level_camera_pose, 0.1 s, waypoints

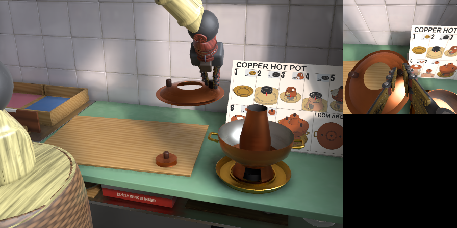R 118 391 1197, 15 74 65, 98 -1 -21, 17. Camera 1419, -1 39 92, 100 3 0
R529598549515574565598499479017

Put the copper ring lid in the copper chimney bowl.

R539591540515575565597500477007
